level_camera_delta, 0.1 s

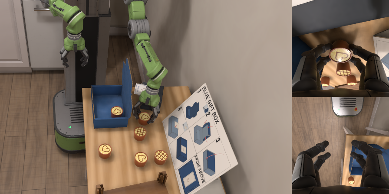R -184 1090 1242, 0 100 0, 97 0 23, 58, tips 18 -37 147, 18 36 147, -18 36 147, -18 -36 147. L 171 1232 1061, -8 97 -21, 94 1 -35, 40, tips 19 28 146, 18 -28 146, -18 -29 146, -18 29 146. Base. Camera 1264, 10 71 69, 99 -14 0

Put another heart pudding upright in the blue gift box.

R500500500500500500501t500500500i500500500m500500500r500500500 L500499500500500500485t500493499i500510498m500513497r500488497 B500500500
